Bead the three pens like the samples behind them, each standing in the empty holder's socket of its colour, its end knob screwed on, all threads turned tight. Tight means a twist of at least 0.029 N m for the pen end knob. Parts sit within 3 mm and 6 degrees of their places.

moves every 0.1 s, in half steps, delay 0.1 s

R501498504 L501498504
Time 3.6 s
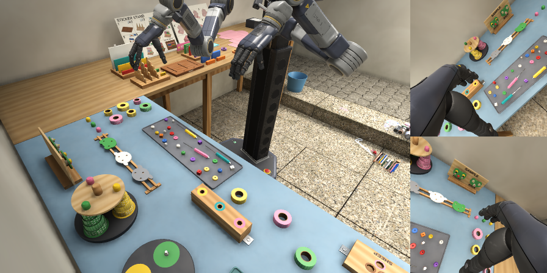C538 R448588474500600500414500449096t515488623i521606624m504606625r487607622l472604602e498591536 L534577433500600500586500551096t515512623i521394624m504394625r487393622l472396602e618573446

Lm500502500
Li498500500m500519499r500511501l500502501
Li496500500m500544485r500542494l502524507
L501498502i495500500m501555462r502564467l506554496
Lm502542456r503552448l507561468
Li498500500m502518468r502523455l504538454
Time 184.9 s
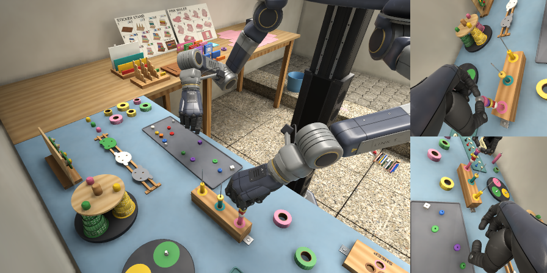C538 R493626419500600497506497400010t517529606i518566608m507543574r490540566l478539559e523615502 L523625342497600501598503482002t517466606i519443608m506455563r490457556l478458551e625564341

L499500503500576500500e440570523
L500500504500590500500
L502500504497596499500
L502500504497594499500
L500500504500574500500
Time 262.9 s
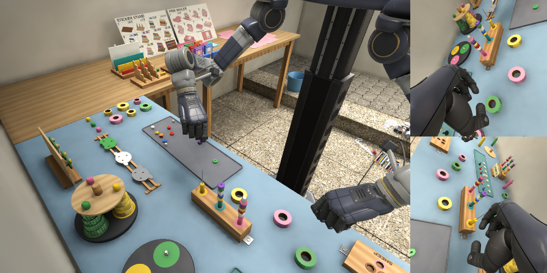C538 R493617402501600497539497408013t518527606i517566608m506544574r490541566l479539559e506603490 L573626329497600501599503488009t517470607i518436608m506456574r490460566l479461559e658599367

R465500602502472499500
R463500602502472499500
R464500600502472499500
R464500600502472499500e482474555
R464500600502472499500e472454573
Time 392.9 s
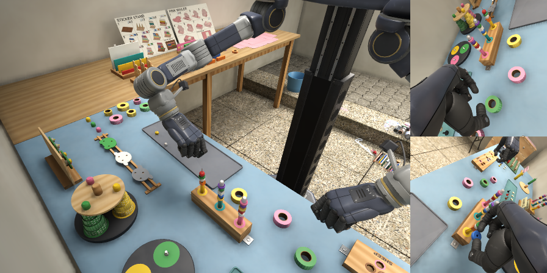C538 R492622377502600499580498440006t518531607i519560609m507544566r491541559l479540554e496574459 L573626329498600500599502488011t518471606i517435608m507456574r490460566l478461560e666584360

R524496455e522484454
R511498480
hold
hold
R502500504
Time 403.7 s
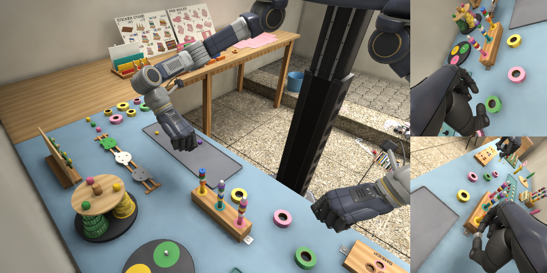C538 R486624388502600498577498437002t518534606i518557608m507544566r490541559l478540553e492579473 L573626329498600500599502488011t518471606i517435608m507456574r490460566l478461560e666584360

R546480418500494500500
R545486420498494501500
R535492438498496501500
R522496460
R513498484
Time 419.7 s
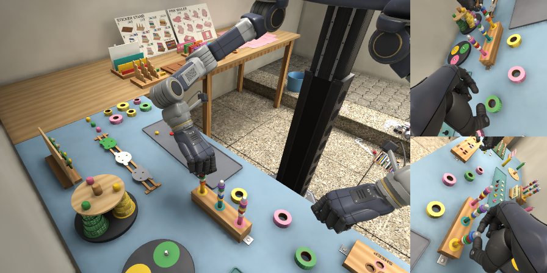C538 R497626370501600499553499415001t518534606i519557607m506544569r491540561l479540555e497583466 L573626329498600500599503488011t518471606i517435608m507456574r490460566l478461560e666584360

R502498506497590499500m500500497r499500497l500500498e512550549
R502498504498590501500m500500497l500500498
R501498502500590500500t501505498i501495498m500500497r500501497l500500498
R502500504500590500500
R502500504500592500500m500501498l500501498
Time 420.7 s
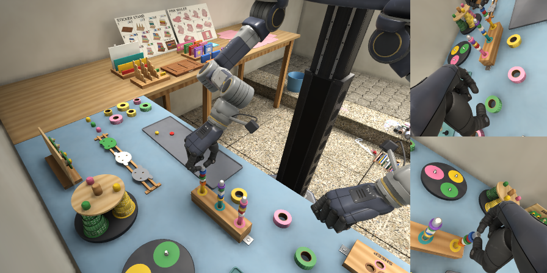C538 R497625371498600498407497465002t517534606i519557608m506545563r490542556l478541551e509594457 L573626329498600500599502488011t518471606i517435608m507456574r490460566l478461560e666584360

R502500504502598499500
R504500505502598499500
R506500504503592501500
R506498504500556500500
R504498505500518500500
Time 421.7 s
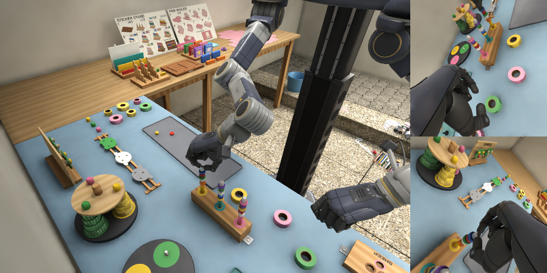C538 R498625372497600501410497544002t518534606i519557608m506545563r490542556l478541551e522585437 L573626329498600500599502488011t518471606i517435608m507456574r490460566l478461560e666584360

Rt499500500i500499500
Rt500498500i500502500
Rt500497501i500503500
Rt501496501i500504500
Rt500495500i499506500m500499503r500499502l500499502
Rt500498499m500499506l501497503
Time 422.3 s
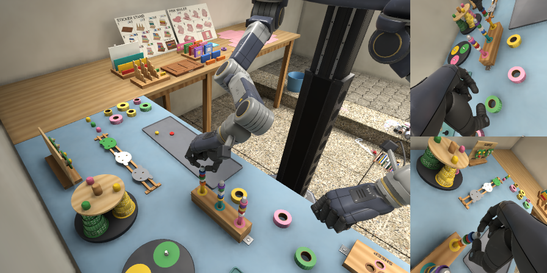C538 R498625372497600501410497544009t518530607i518562608m506545564r490542557l478541551e522584437 L573626329498600500599503488011t518471606i517435608m507456574r490460566l478461560e666584360

Rr500499506l500499505
R499500503500478500500t500501500m500500506r500499504l500499503e481506517
R497500503500438500500m500500505l500500502
R495498504500412500500m500500504r500500502l501500502
R498498505500404500500r500500502
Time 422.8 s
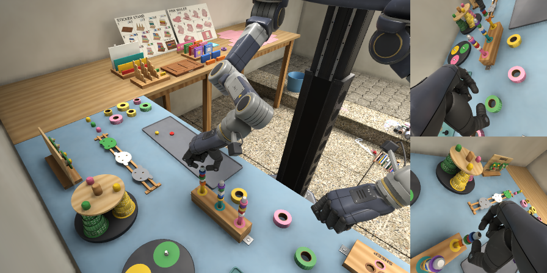C538 R497626371497600501400497505010t518529606i517565608m507544573r490540562l478539556e515590447 L573626328497600500599503488011t518471606i517435608m507456574r490460566l478461560e666584360

R499498503500404500500m500500501r500500502e454526582
R500500500499404498500r500500502l500500502
R500500500499404498500r500500502
R500500500500404500500r500500502l500500502e466504569
R498498501500404500500
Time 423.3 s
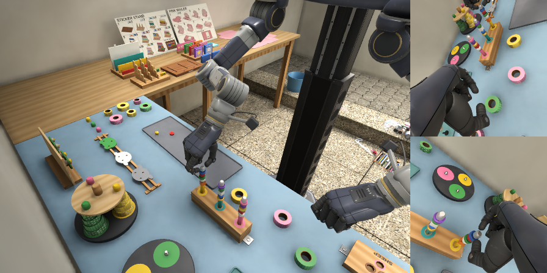C538 R497626371498600499437498423010t518529607i517565608m507544574r490540565l478539559e504595468 L573626329497600500599503488011t518471606i517435608m507456574r490460566l478461560e666584360

R498496501499406498500
R498498501499410498500
R497498499499412498500
R499498498500412500500
R500498500500410500500
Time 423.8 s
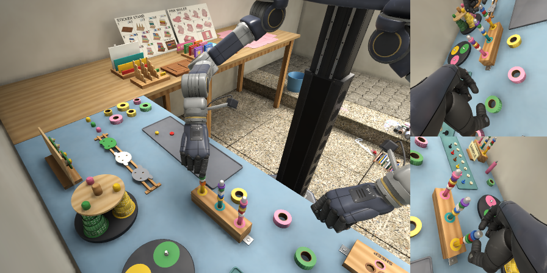C538 R497626370500600498518498402010t518529607i517565608m507544574r490540566l478539560e498590472 L573626329498600500599502488011t518471606i517435608m507456574r490460566l478461560e666584360

R500498500499408498500
R502498499499410498500
R504498500500414500500
R505496502498444501500
hold
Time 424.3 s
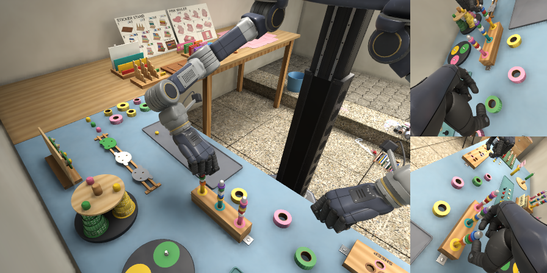C538 R498626370502600499581498441010t518529607i517565608m507544574r490540566l478539560e500578454 L573626328498600500599502488011t518471606i517435608m507456574r490460566l478461560e666584360

R498498505500498500500
hold
R500500504
Rt500503500i501496500
R501500502t500505500i501494500
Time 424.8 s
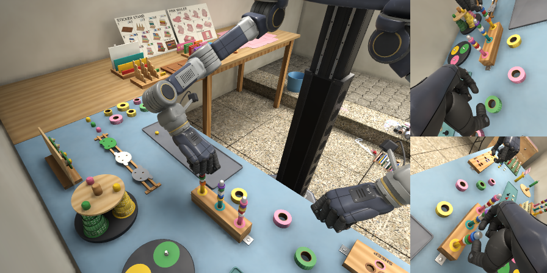C538 R497626370502600499582498442009t518530607i518564608m507544574r490540566l478539560e500578454 L573626329498600500599502488011t518471606i517435608m507456574r490460566l478461560e666584360

hold
Ri500494500
Ri501494500
Rt500498499i500498498
Rt500501498i500498497m500500499r500500499l501500499
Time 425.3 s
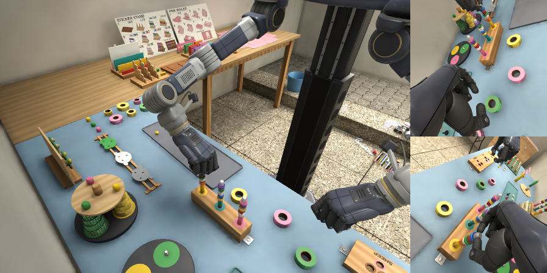C538 R497626370502600499581498442003t517532607i519557609m507544574r490540566l478539560e500577454 L573626329498600500599503488011t518471606i517435608m507456574r490460566l478461560e666584360

Rt500503497i500497497m500500497r500500497l501500497
Rt501504498
Rt501504499i501496499m500500497r500500497l501500497
Rm500500497r500500497l501500497
Ri501495498m500500497
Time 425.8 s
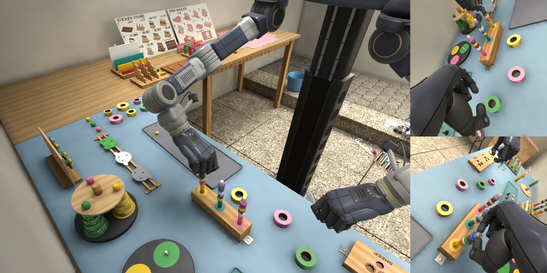C538 R497626370502600499581498442002t518534606i519557608m507544570r490540562l479539556e500578454 L573626329498600500599503488011t518471606i517435608m507456574r490460566l478461560e666584360

R501498502500504500500t500504498m500500497r500500497l500500498
R499500503500532500500m500500497r500501497l500500498e487518536
R498500505498566501500
R499498509498582501500i501495498m500500497r500501498l500501498
R500498506497590499500
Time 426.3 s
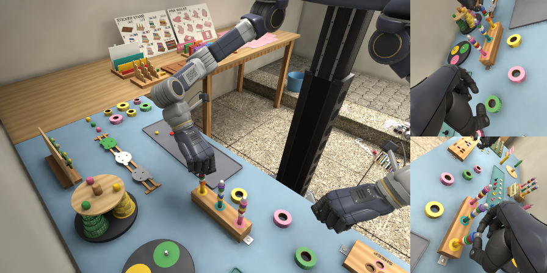C538 R497626370500600498551498414001t518534606i519557608m507544565r490541558l479539553e497585466 L573626329498600500599503488011t518471606i517435608m507456574r490460566l478461560e667584360

R502498504499592498500
R502498504499588498500m500501498r499501499l500501499
R502498504500588500500
R502498506500590500500
R502500506500594500500r500501499l500501499e521512472
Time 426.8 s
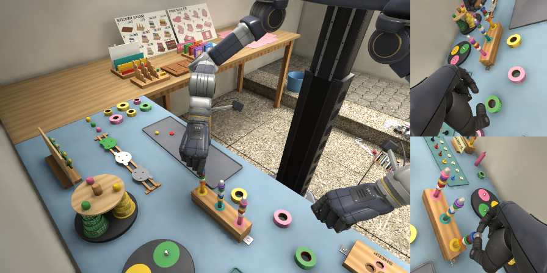C538 R497626371499600498468498405002t518534606i519557608m507545563r490542557l478541551e500593473 L573626328498600500599502488011t518471606i517435608m507456574r490460566l478461560e666584360

R500500504500596500500
R502498504500596500500
R502498504501598502500e532490421
R502500504503598501500
R502498504502598499500
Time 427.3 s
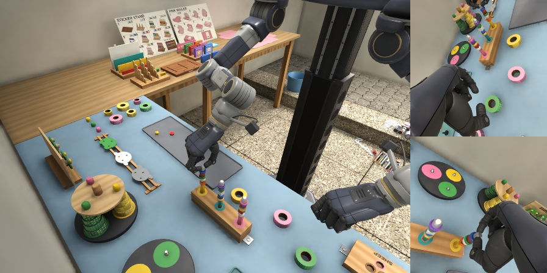C538 R497626371497600498405497468002t518534606i519557608m507545562r490542556l478542551e509593456 L573626328498600500599502488011t518471606i517435608m507456574r490460566l478461560e666584360

R502498506502598499500e550464412
R504498505502598499500
R504498505500586500500
R504500505501548502500
hold
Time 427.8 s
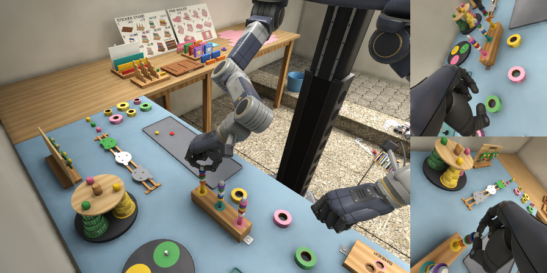C538 R498626371497600501410497543002t518534606i519557608m507545562r490542556l478542551e521584437 L573626328498600500599502488011t518471606i517435608m507456574r490460566l478461560e666584360

hold
hold
R502498504
hold
Rt500502499i500497498
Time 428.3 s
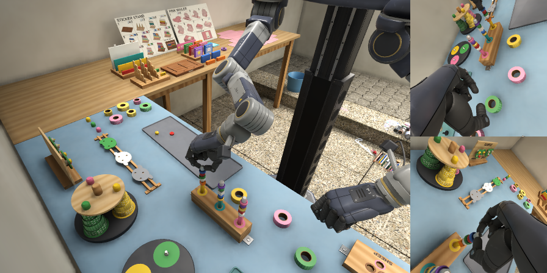C538 R498626372497600501410497543002t518534606i519557608m507545562r490542556l478542551e521584437 L573626329498600500599502488011t518471606i517435608m507456574r490460566l478461560e666584360

Rt500501500i500499500
Rt500499500i500501500
Rt500497500i500502500
Rt500496500i500504500
Rt500494501i499506499m500500502r500499501l500499501
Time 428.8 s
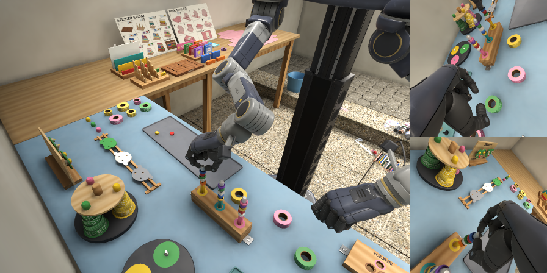C538 R498626372497600501410497543006t518531606i519560608m507545562r490542556l478542551e521584437 L573626329498600500599503488011t518471606i517435608m507456574r490460566l478461560e666584360

Rt500498500m500499506r500497503
Rm500498507r500498506l501498505
R499498503500486500500m500499507l501499504
R496498502500448500500m500500506l501499506
R497500503500416500500r500500502e447536570
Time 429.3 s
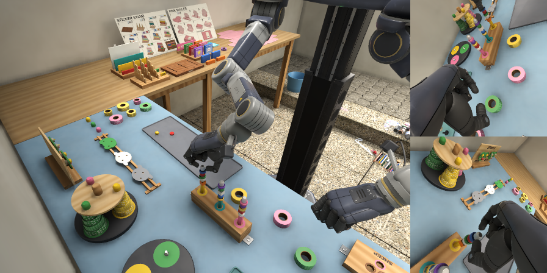C538 R497626371497600501404497526010t518529606i518565608m507543571r490540562l479540556e518587441 L573626328497600500599503488011t518471606i517435608m507456574r490460566l478461560e666584360

R498500505499404498500r500500502l500499504
R500500504499404498500r500500502l500500502
R499498503500404500500r500500502e458520581
R500498500500404500500r500500502
R500498500500404500500m499500501e467504570
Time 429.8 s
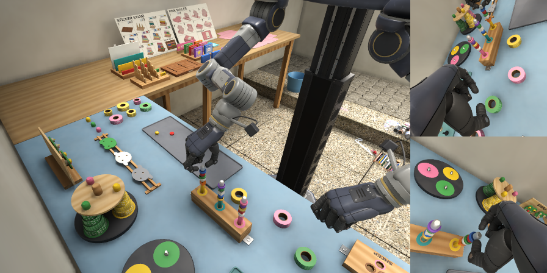C538 R497626371498600499421498439010t518529606i518565608m507544573r490540565l478539559e505594464 L573626329497600500599503488011t518471606i517435608m507456574r490460566l478461560e666584360

R498498501500404500500
R498498501500406500500
R497498499499408498500
R497498499499410498500
R497498499499412498500
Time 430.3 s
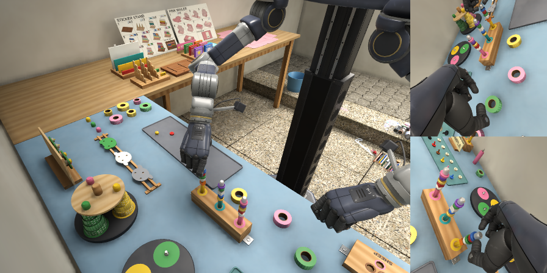C538 R497626371499600498499498400010t518529606i518565608m506543574r490540566l478539560e498590474 L573626329498600500599503488011t518471606i517435608m507456574r490460566l478461560e666584360

R500498500499414498500
R502498499500412500500
R502498499498412501500
R503498501500412500500
R503498503500434500500
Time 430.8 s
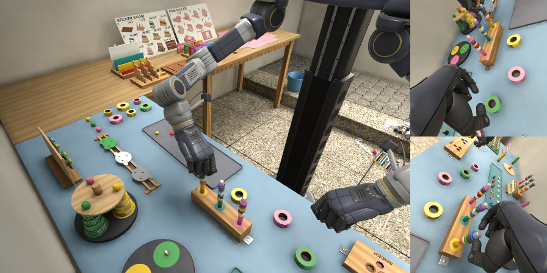C538 R497626370501600499573498432010t518529606i518565608m506543574r490540566l478539560e499580458 L573626329498600500599502488011t518471606i517435608m507456574r490460566l478461560e666584360

R503496501497470499500
R500498504
hold
hold
hold
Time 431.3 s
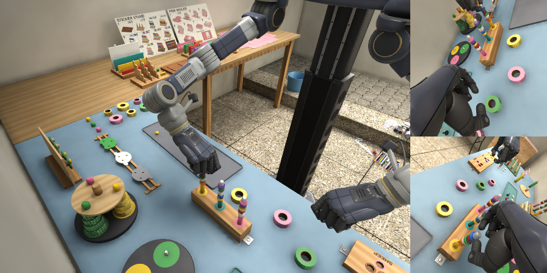C538 R497626370502600498582497442010t518529606i518565608m506543574r490540566l478539560e500577454 L573626329498600500599502488011t518471606i517435608m507456574r490460566l478461560e667584360

R502500504t500505500i500495500
hold
Ri501495500
R502498504i501495500
R502498504t500501500i501495500
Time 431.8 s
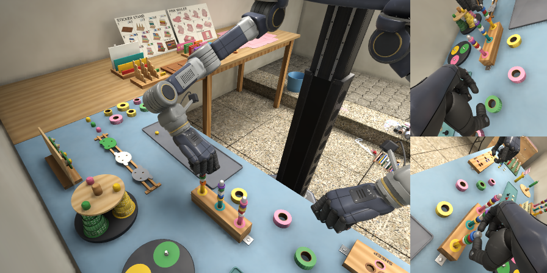C538 R498626370502600498582497442003t518534606i518560608m506543574r490540566l478539560e500578455 L573626329498600500599503488011t518471606i517435608m507456574r490460566l478461560e666584360

R502498504500506500500t500498499i500499499
R499500503501538502500t500501499i500498498m500500498r500500499l501500499e485520541
R497500503500572500500t500503498i500497497m501500497r500500497l501500497
R499498507499586498500
R500498506499590498500t501504499i501496499m500500497r500500497e503546559
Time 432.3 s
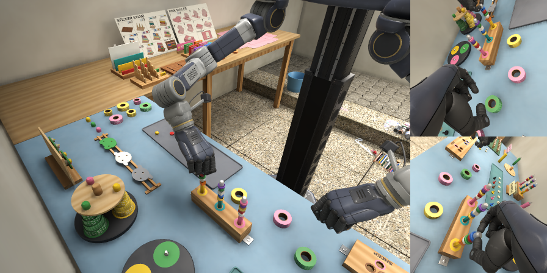C538 R497626370501600498548498412002t517534606i518558607m507543572r490540563l479539557e497585468 L573626329498600500599502488011t518471606i517435608m507456574r490460566l478461560e667584360

R502498504500590500500m500500497r500500497l501500498e515544541
R501498502498590501500m500500497l501500498
R501498502498590501500t500505498i500495498m500500497r500500497l500500498
R502500504500590500500m500500497r500501497l500500498
R502500504500594500500
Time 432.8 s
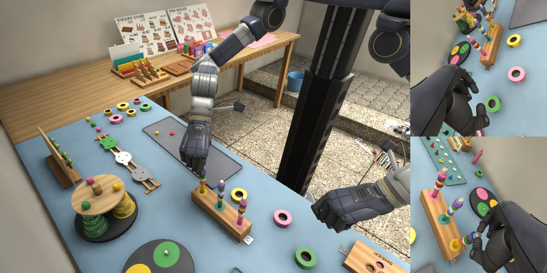C538 R497626371499600498465497407001t517534606i518557608m506544567r490540559l479540554e502594473 L573626329498600500599502488011t518471606i517435608m507456574r490460566l478461560e666584360

R500500504500596500500t501505498m500500497r500501498l500501498e524506449
R502500504500596500500
R502500504503598501500
R502500506503598501500m500501498r500501499l500501499e538476415
R502500506502598499500
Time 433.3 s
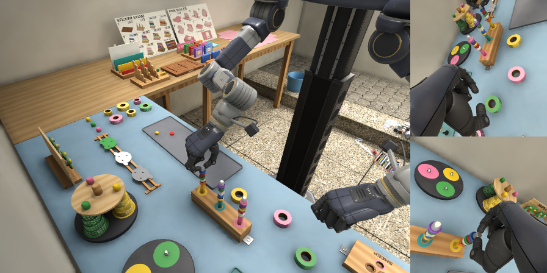C538 R497626371497600499404497472002t517534606i518557608m506544564r490541557l478541552e510593455 L573626328498600500599502488011t518471606i517435608m507456574r490460566l478461560e666584360

R502498506502598499500
R504498505502598499500r499501499l500501499
R506500504502580499500
R506500504500540500500
hold
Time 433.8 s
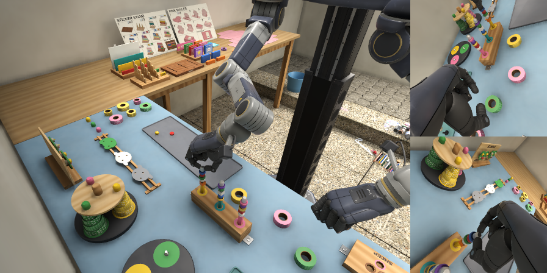C538 R498626371497600501410497544002t517534606i518557608m506545563r490542556l478542551e522585437 L573626328498600500599503488011t518471606i517435608m507456574r490460566l478461560e666584360

hold
hold
hold
Rt501504498i501497499r500501500
Rt500502499i500498499
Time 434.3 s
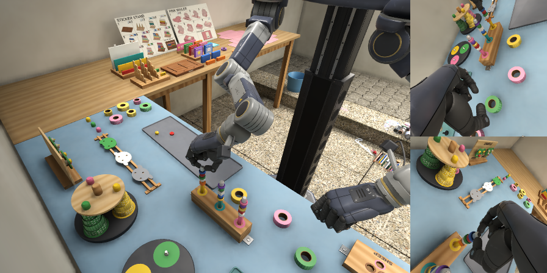C538 R498626371497600501410497544002t518534606i518557608m506545563r490542556l478542551e522585437 L573626329498600500599503488011t518471606i517435608m507456574r490460566l478461560e666584360

Rt500499500i500501500r500499500
Rt500498500i500502500r500499500
Rt500496500i500503500
Rt500496500i500504500
Ri499505500m500500501r500500501l500500501
Rt500499500m500499506r500500503l501498503
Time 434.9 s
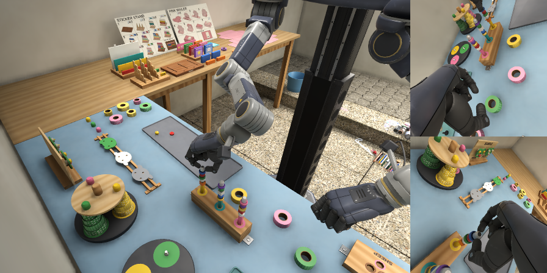C538 R498626371498600501410497544008t518530606i518561608m506545563r490542556l478542551e522585437 L573626328498600500599503488011t518471606i517435608m507456574r490460566l478461560e666584360

R499498503500498500500m500498507r500499503l501497504
R497498503500466500500m500499507r500499507l500499503e476514525
R497498503500428500500m500500506r500499505l500500502
R498498505500408500500r500500504l500500502
R497498503500404500500r500500502e450532582
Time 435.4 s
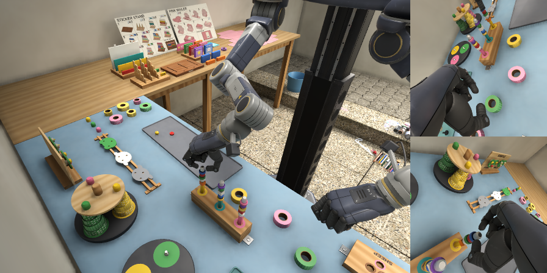C538 R497626371498600500400498509010t518529606i518564608m507543572r490540563l478540555e514591448 L573626328497600500599503488011t518471606i517435608m507456574r490460566l478461560e666584360

R499500503500404500500r500500502l500500502
R500500500500404500500m500500501r500500502
R500498500500404500500l501500502e464510574
R500498500500404500500
R498498501499406498500
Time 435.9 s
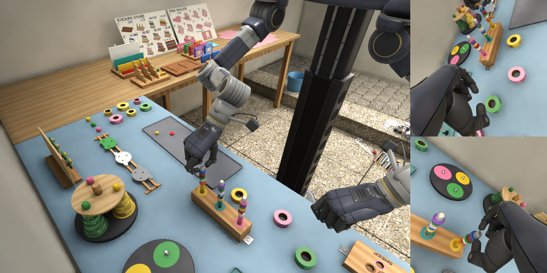C538 R497626371498600499433498425010t518529606i518565608m507543574r490540566l478540558e504595469 L573626329497600500599503488011t518471606i517435608m507456574r490460566l478461560e666584360

R498498501499406498500l500499501
R498496501499408498500
R497498499499412498500
R497498499499412498500
R500498500500410500500
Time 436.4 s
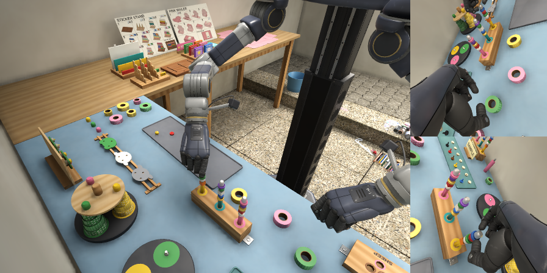C538 R497626370500600498515498401010t518529606i518565608m507543574r490540566l478539559e498590471 L573626329498600500599503488011t518471606i517435608m507456574r490460566l478461560e666584360

R502496499498410501500
R503498501499410498500
R504498500499422498500
R504496500498456501500
hold
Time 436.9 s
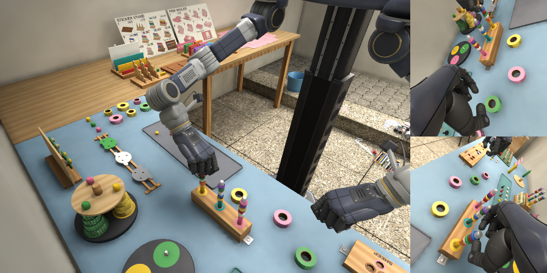C538 R498626370502600499580497440010t518529606i518565608m507543574r490540566l478539559e500578454 L573626328498600500599502488011t518471606i517435608m507456574r490460566l478461560e666584360

hold
R499498507500500500500
hold
hold
R500500500t500505500i501495500
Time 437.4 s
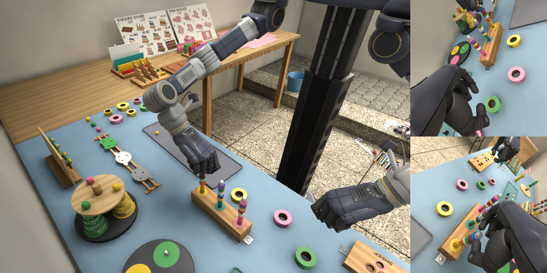C538 R497626370502600499581498442010t518529606i518565608m507543574r490540566l478539559e500578454 L573626329498600500599502488011t518471606i517435608m507456574r490460566l478461560e666584360

hold
R501498502
Ri500495500
Ri500495500
R500498504500506500500t500497500i500499500
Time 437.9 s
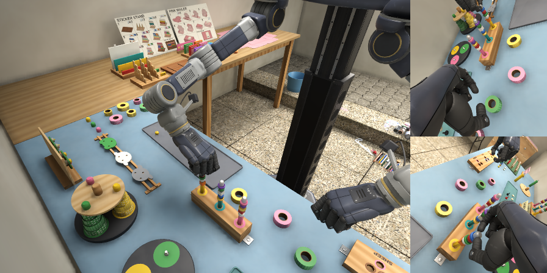C538 R497626370502600499581498442002t518534607i518559608m507543574r490540566l478539559e501578454 L573626329498600500599503488011t518471606i517435608m507456574r490460566l478461560e667584360

R500500504500536500500t500501498i500499498m500500499r500500499l501500499e485520541
R498500505500568500500t500504497i500498497m500500497r500500497l501500497
R499500507500584500500t500504498
R500498506497590499500t500503499i500496499m500500497r500500497
R502498506497590499500m500500497r500500497l501501497
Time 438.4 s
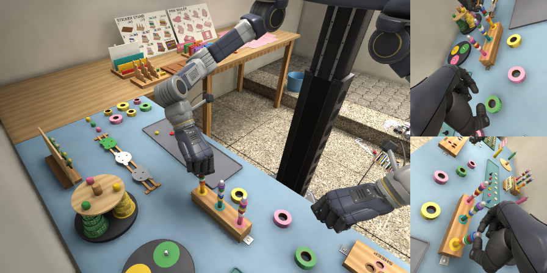C538 R497626370500600499541499409001t518534605i519558607m507543571r490540563l479539557e498588470 L573626329498600500599502488011t518471606i517435608m507456574r490460566l478461560e666584360

R503498503500588500500i501495499m500500497
R503498503500590500500t501503499m500500497r500500497
R502500504500592500500m500500497r500500497l500500498
R500500504500592500500e520510470
R500500504500596500500m500500497r500501497l500500498
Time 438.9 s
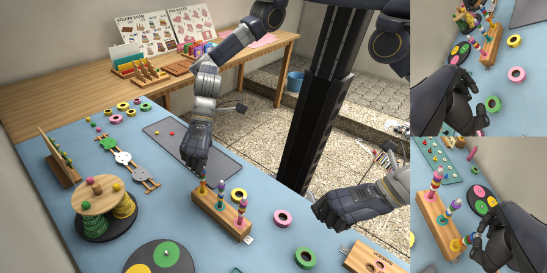C538 R497626371499600498458498409001t518534606i519557608m507543567r490540559l479540553e502594471 L573626329498600500599502488011t518471606i517435608m507456574r490460566l478461560e666584360

R502500504500598500500
R502500504500598500500e532488421
R502500506503598501500t500504498m500501498r499501499l500501499
R502500506503598501500
R504500505502598499500
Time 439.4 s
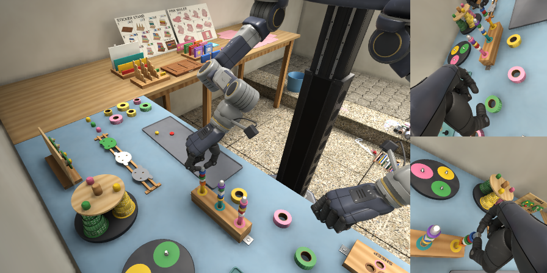C538 R497626371497600499402497479001t518534606i519557608m507544564r490541557l479540551e512591451 L573626328498600500599502488011t518471606i517435608m507456574r490460566l478461560e666584360

R504500505502598499500m500501499r500501499l500501500e556454411
R504500505502582499500
R504500505500544500500
R502498506500512500500
hold
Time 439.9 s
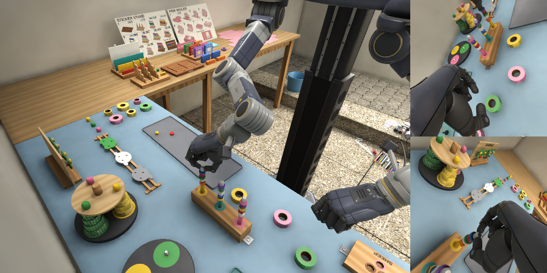C538 R498626371497600501410497544002t518534606i519557608m507545562r490542556l478542551e521583437 L573626328498600500599503488011t518471606i517435608m507456574r490460566l478461560e666584360

hold
R501500502
hold
Rt500502499i500497499
Rt500501500i500499500
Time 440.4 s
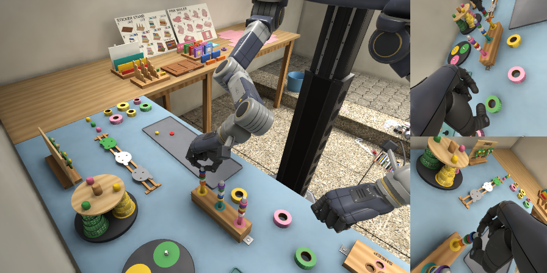C538 R498626371497600501410497544002t518534606i519557608m507545562r490542556l478542551e521583437 L573626328498600500599503488011t518471606i517435608m507456574r490460566l478461560e666584360

Rt500498500i500501500
Rt500497501i500503500
Rt500496501i500504500
Rt500496500i500504500
Rt500498499i499504500m500499504r500498502l500499502
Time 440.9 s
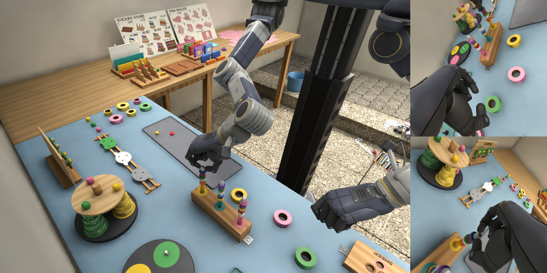C538 R498626371498600501410497544007t517530607i518561608m507545562r490542556l478542551e521583437 L573626328498600500599503488011t518471606i517435608m507456574r490460566l478461560e666584360

Rm500499506r500498506l501497503
R499498503500482500500l501498505
R497498503500442500500m500500506
R497498503500414500500m500500506r500500502l500500502e446538573
R497498503500404500500r500500502l500500502
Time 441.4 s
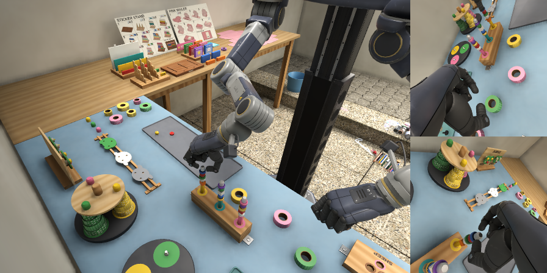C538 R497626371497600501401497516010t518529606i518564608m507544570r490540562l479539556e514589446 L573626328497600501599503488011t518471606i517435608m507456574r490460566l478461560e666584360

R499500503500404500500r500500502
R501500502499404498500m499500501r500500502e458522581
R500498500500404500500r500500502l500500502
R498498501500404500500m500500501r500500502
R498498501499404498500e468494559
